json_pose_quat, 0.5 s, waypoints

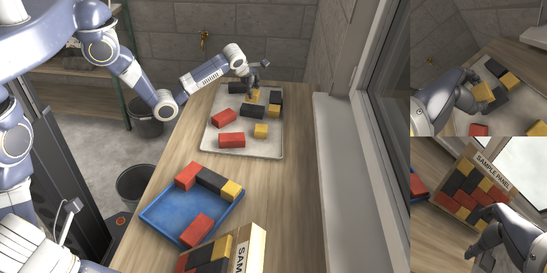R 340 -356 176, 0 0 -100, 100 0 0, 96, tips 15 -12 123, 21 106 124, 4 106 125, -13 107 122, -28 104 102. L 518 515 116, 15 -3 -99, -21 -98 0, 43, tips 15 -18 125, 24 -76 125, 6 -76 125, -10 -41 57, -21 -40 52. Base. Camera 572 -522 775, -19 73 -66, 98 21 -4
{"right": {"position": [0.340, -0.356, 0.176], "rotation": [0.001, -0.707, -0.707, 0.001], "gripper": 0.096, "thumb": [0.015, -0.012, 0.123], "index": [0.021, 0.106, 0.124], "middle": [0.004, 0.106, 0.125], "ring": [-0.013, 0.107, 0.122], "little": [-0.028, 0.104, 0.102]}, "left": {"position": [0.518, 0.515, 0.116], "rotation": [0.007, 0.991, -0.107, 0.076], "gripper": 0.043, "thumb": [0.015, -0.018, 0.125], "index": [0.024, -0.076, 0.125], "middle": [0.006, -0.076, 0.125], "ring": [-0.010, -0.041, 0.057], "little": [-0.021, -0.040, 0.052]}, "base": [0.000, 0.000, 0.000]}

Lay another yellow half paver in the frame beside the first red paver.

{"right": {"rotation": [0.001, -0.708, -0.707, 0.000]}, "left": {"position": [0.463, 0.391, 0.116], "rotation": [0.029, 0.940, -0.332, 0.072], "gripper": 0.028, "thumb": [0.019, -0.061, 0.108], "index": [0.022, -0.052, 0.119], "middle": [0.005, -0.053, 0.117], "little": [-0.021, -0.041, 0.052]}, "base": [0.000, 0.000, -0.001]}
